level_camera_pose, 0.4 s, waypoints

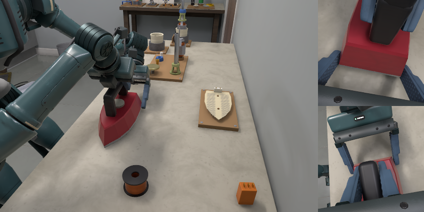R -106 301 616, 12 77 63, 98 0 -19, 26. L -100 378 648, -12 71 -70, -98 1 19, 98. Base. Camera 401, 0 51 86, 100 0 0
R474575404512577563598500481026 L475595412488571430402501519098 B500500500

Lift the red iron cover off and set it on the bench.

R474572404512578562598500481000 L475595412488571430402502519088
